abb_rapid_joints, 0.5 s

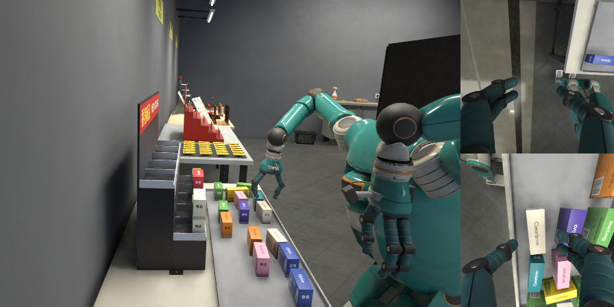R joints 82 114 -80 139 83 -57 45, 332 -370 829, 11 2 -99, 99 9 11, 62, tips 0 -40 146, 12 39 147, -12 39 147. L joints 72 136 -51 128 -59 76 -72, 302 437 992, 0 0 -100, 1 -100 0, 62, tips 0 40 145, 12 -39 146, -12 -39 146. Torso joints 411. Base. Camera 638 997 1293, -11 -97 -21, -99 10 6
T_ROB_R: MoveAbsJ [81.6,114.0,-80.5,139.3,82.7,-57.0,44.5], vmax, fine, tool0;
T_ROB_R: g_MoveTo 61.8;
T_ROB_R: Set_thumb [0.0,-40.1,145.7];
T_ROB_R: Set_index [11.5,38.7,146.7];
T_ROB_R: Set_middle [-11.5,38.9,146.6];
T_ROB_L: MoveAbsJ [72.0,136.0,-50.9,127.8,-58.7,75.8,-71.8], vmax, fine, tool0;
T_ROB_L: g_MoveTo 62.1;
T_ROB_L: Set_thumb [0.0,40.3,145.4];
T_ROB_L: Set_index [11.5,-38.9,146.2];
T_ROB_L: Set_middle [-11.5,-38.9,146.2];
Set_torso [410.8];
Set_base [0.0,0.0,0.0];

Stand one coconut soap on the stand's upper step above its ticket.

T_ROB_R: MoveAbsJ [78.6,110.5,-82.2,137.6,77.5,-54.6,47.2], vmax, fine, tool0;
T_ROB_R: g_MoveTo 51.3;
T_ROB_R: Set_thumb [0.0,-35.1,145.7];
T_ROB_R: Set_index [11.5,33.7,146.7];
T_ROB_R: Set_middle [-11.5,33.9,146.5];
T_ROB_L: g_MoveTo 61.7;
T_ROB_L: Set_thumb [0.0,39.7,146.0];
T_ROB_L: Set_index [11.5,-38.3,145.9];
T_ROB_L: Set_middle [-11.5,-38.3,145.9];
Set_base [0.0,-0.1,0.0];
